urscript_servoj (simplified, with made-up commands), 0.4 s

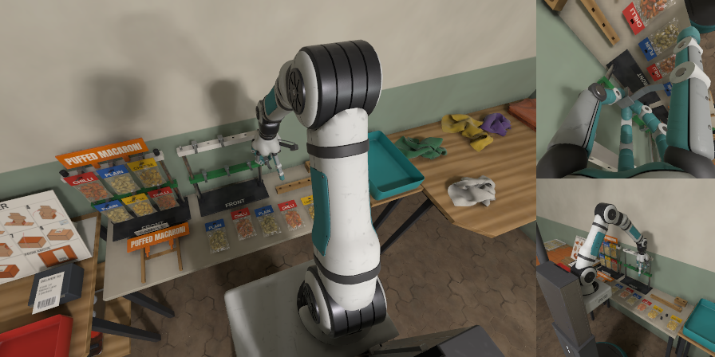R joints 5 28 108 3 35 -97, 607 -36 318, 16 1 -99, 0 100 2, 11, tips 0 -15 146, 100 -33 140, 6 11 145, -6 11 144, -54 -18 157. Torso joints 788. Base. Camera 13 162 1007, 57 -20 -79, -33 -94 0
servoj([0.0804, 0.4813, 1.8921, 0.0498, 0.6068, -1.6862])
rq_move(237)
set_thumb([0.000, -0.015, 0.146])
set_index([0.100, -0.033, 0.140])
set_middle([0.006, 0.011, 0.145])
set_ring([-0.006, 0.011, 0.144])
set_little([-0.054, -0.018, 0.157])
set_torso([0.788])
set_base([0.000, 0.000, 0.0000])

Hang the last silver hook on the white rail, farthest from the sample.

servoj([0.0146, 0.4612, 1.6854, 0.0120, 0.8354, -1.5897])
rq_move(200)
set_thumb([0.000, 0.027, 0.106])
set_index([0.100, -0.032, 0.140])
set_middle([-0.010, -0.023, 0.112])
set_ring([0.009, -0.020, 0.115])
set_little([-0.059, -0.020, 0.156])
set_base([0.000, 0.000, 0.0001])
